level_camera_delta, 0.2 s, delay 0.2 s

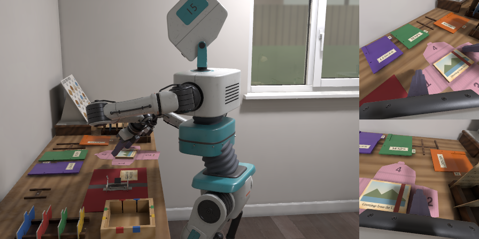R -278 584 2042, -67 74 4, 6 0 100, 0. L -304 546 1795, -57 75 33, 50 -1 87, 0. Base. Camera 602, 0 21 98, 100 0 0

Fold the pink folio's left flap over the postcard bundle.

R501509501500500498500 L493526475499469499501 B500500500
